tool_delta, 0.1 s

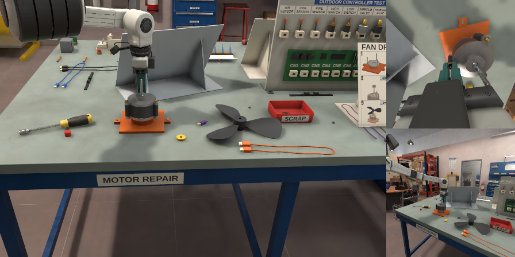R -159 492 1100, 0 100 0, 6 0 -100, 9. Base. Camera 1479, 2 51 86, 100 -4 0

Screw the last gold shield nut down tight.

R501499500500500533510 B500500500
